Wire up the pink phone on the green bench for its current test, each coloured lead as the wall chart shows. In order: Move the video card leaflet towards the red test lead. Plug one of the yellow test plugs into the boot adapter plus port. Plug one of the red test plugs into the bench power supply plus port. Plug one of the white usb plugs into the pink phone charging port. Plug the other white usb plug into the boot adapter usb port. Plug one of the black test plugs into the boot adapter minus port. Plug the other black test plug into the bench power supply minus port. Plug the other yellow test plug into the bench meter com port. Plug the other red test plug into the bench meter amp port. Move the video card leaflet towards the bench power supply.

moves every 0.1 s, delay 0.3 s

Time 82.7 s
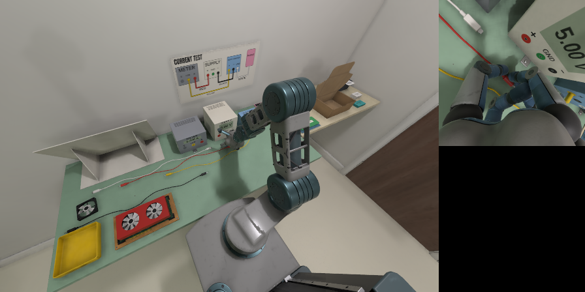C551 R517676400478586546590500543026t500477658i504500653m500522657r524500599e545558337 E472551

hold
hold
hold
R499501501504500502500
R498504503507500503500
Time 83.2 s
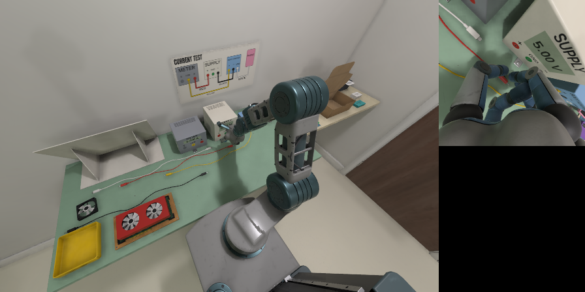C551 R517668401478587545590500543025t500478657i504500653m500522657r524500599e548554331 E472551

R498508504508500504500
R499512503508500504500e499511508
R499515502
R500516500502500501500
R500516500
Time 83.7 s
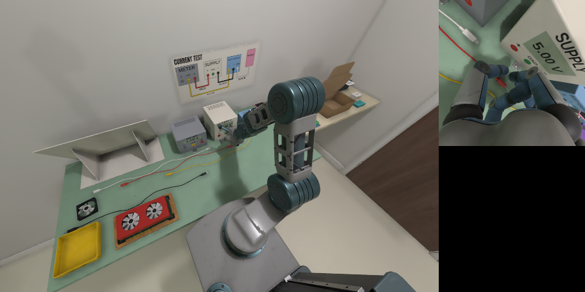C551 R516670402475581553590500543025t500478657i504500653m500522657r524500599e547555332 E472551

R501515499
R501512497499500499500
R502510494497500499500
R506506488495500498500
R509500483493500496500
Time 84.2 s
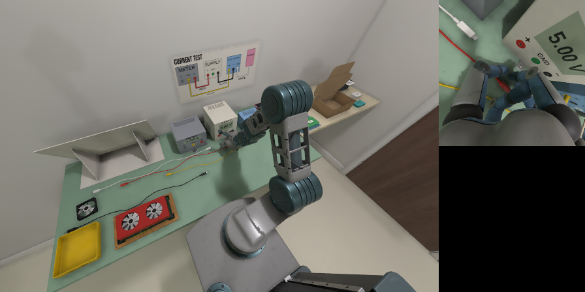C551 R516678402474579555590500543025t500478657i504500653m500522657r524500599e545561338 E472551

R508497485492500496500
R504492492494500497500t500499500
R500484499
R497477504
R498475504499500500500
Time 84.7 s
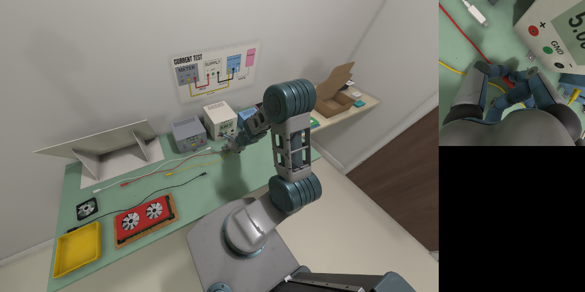C551 R519679396478585547590500543025t500478657i504500653m500522657r524500599e546559337 E472551

R500478502
R500487501
hold
hold
R500500500
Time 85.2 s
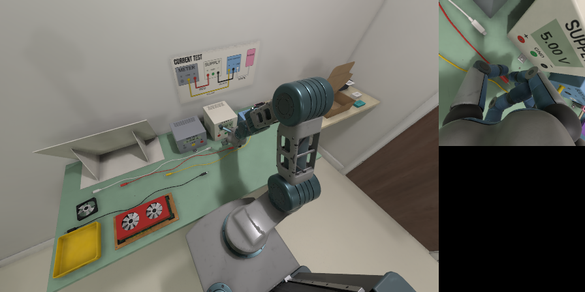C551 R519668397478586545590500543025t500477657i504500653m500522657r524500599e549554329 E472551

R500499499500501500500t500496500i517500504m500505500r487500530
R500496497499504499500t500484500i534500504m500517500r443500557
R501493495497508499500t500479500i534500503m500522500r441500550
R501490493496512499500i526500501
R502488492495515499500r470500509
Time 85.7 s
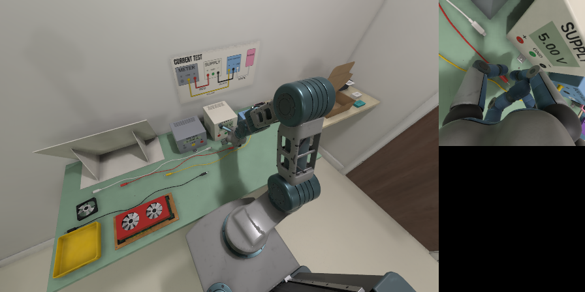C551 R519668397479587545591500542031t500475657i512500656m500525658r519500615e549553328 E472551

R502488491494516499500
R502489492494517499500
R501490494494517499500
R499493495493517500500
R499496497493517501500
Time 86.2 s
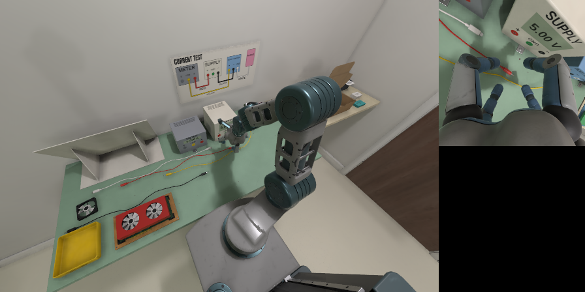C551 R520662392491591541598501518070t500456657i544500658m500545658r457500657e548550322 E472551

R499498499493517501500
R499499499494517502500
R498500499494517502500
R498500500494517502500
R498500501494517503500
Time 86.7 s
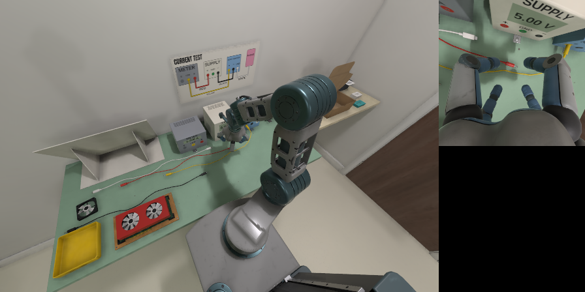C551 R520659390502595531599503486070t500455657i545500658m500545658r455500658e546550322 E472551

R499500500494517503500
R499499500494517502500
R498500500494517502500
R498500500494517503500e499505510
R499500501494517503500
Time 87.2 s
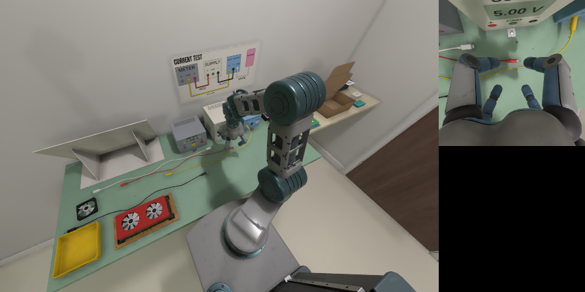C551 R520659390505598519589504455070t500455657i545500658m500545658r455500658e543550327 E472551

R500501500494517503500
R498504501494517503500
R498506501495517504500
R499509502496517505500
R499513503496517505500e493501515
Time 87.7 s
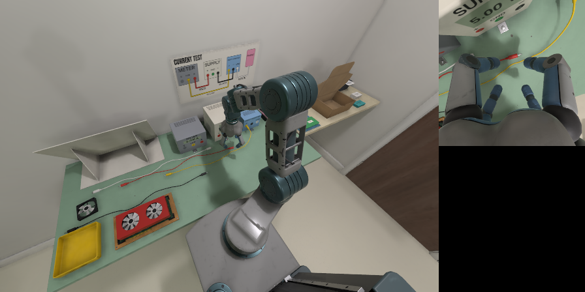C551 R519660389504600506570502428070t500455657i545500658m500545658r455500658e542552332 E472551

R499514503497515504500e484496516
R497513502497513504500e479495513
R498511501498511504500e480497511
R499510501499510503500e484499509
R499507500499507502500e490499507
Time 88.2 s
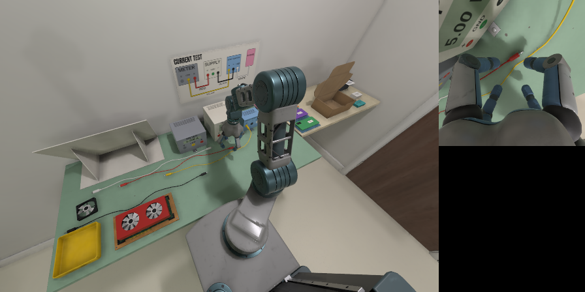C551 R518666390497600499545500411070t500455657i545500658m500545658r455500658e538553339 E472551

R500503500
hold
hold
hold
Rt500513502m500494502r506500502
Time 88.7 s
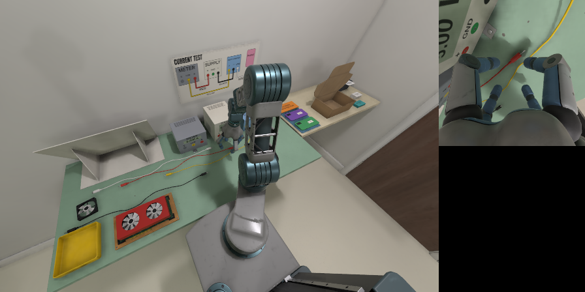C551 R517669391492600497534500406070t500455657i545500658m500545658r455500658e531552344 E472551

Rr508500501
Rt500514500m500493502r516500496
Rt500513498m500491500r516500495
Rm500490500r516500495
Rm500489499r515500494
Rm500489498r515500493
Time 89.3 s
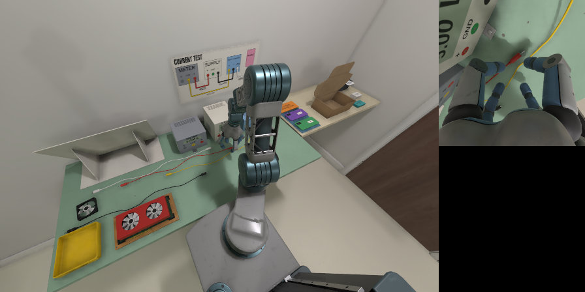C551 R517669391492600497534500406049t500470659i545500658m500538660r467500657e531552344 E472551

Rm500492498r514500492
Rr514500492
Rr513500491
Rr512500491
Rr512500490
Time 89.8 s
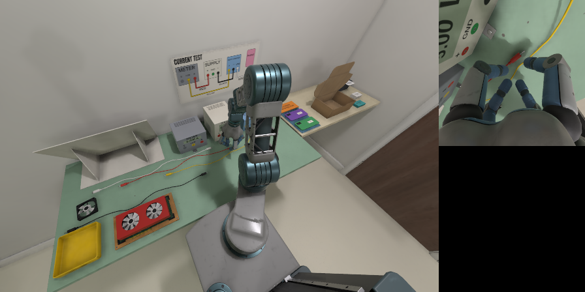C551 R517669391492600497534500406027t500478657i545500658m500524658r490500647e531552344 E472551

R500501501500501500500r511500489
R500509505500503500500r510500489
R500517510500504500500r510500488
R500518509500503500500r509500488
R500515506500502500500r508500488
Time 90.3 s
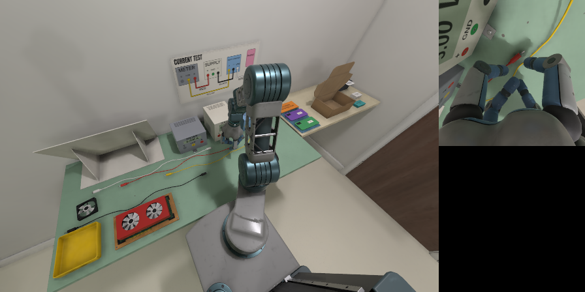C551 R517670391492600497533500405026t500478657i545500658m500523657r508500632e531552344 E472551

R500512502r507500487
R500509501r507500487
R500505500r505500489
Rr502500491
Rr501500493
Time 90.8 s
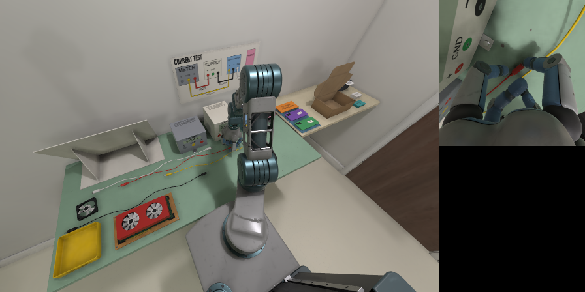C551 R517678394492600497529499404026t500478657i545500658m500523657r521500614e530556352 E472551

Rr500500494
Rt500509501m500493501r499500495
Rt500510501m500493500r499500496
Rt500510500m500493500
Rm500491498r500500499
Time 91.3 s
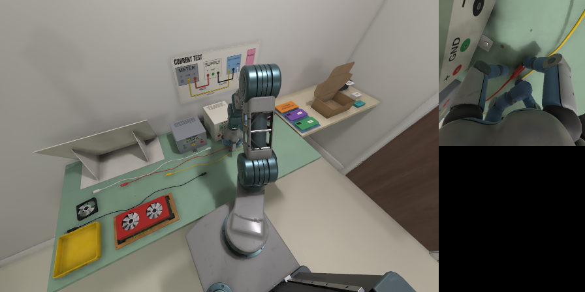C551 R517679394492600497529500404025t500478657i545500658m500522658r524500601e529556353 E472551

Rm500490497
Rt500502499m500490497
Rt500503499m500489496
Rt500505498m500488495
Rt500507497m500486493
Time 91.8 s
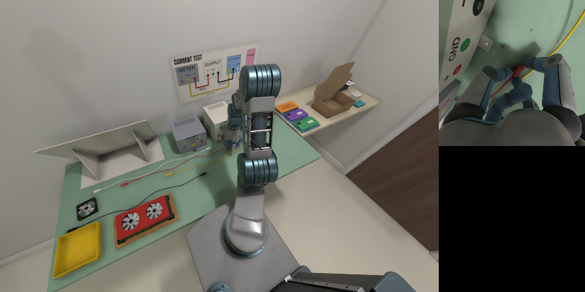C551 R517679394492600497529500404004t500489658i545500658m500511657r523500598e529556353 E472551

Rt500509495m500485491
Rt500511494
Rt500513493
hold
R500500500
